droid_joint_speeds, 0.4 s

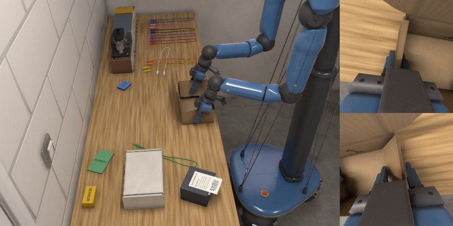R joints -16 -4 104 -3 -77 19, 488 -109 911, 40 6 -92, -2 -100 -7, 48. L joints -19 -2 99 -9 -75 18, 490 109 889, 39 2 -92, -2 -100 -4, 14. Torso joints 795. Base. Camera 650 1352 2056, -2 -75 -67, -100 7 -5

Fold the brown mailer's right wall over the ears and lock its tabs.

[-0.07, 0.02, -0.07, -0.22, -0.03, 0.03, 0.85, 0.01, 0.00, 0.00, 0.00, 0.00, -0.01, 0.88, 0.000, 0.000, 0.000, 0.000]
